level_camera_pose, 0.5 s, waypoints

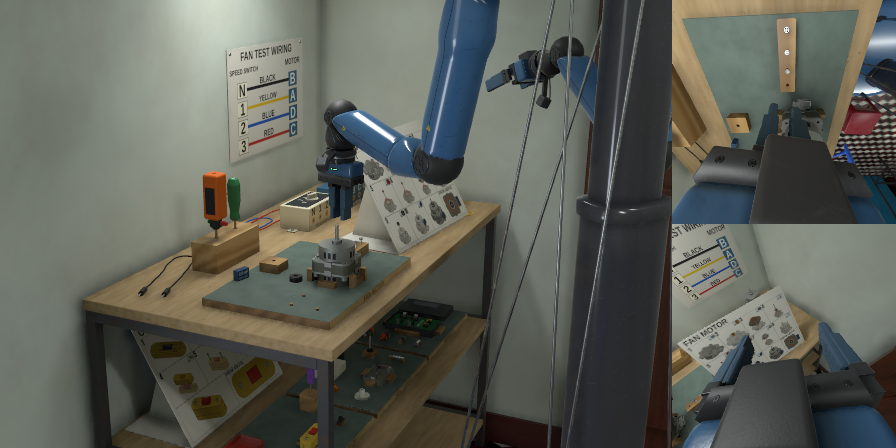R 424 309 2238, -43 42 80, 88 0 47, 94. L 11 569 1982, -1 100 0, 78 0 -62, 19. Base. Camera 713, 0 29 96, 100 0 0
R606577809457542580588500547094 L503642746499600500578500438019 B500500500

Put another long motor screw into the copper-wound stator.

L508656752500600500590500456019
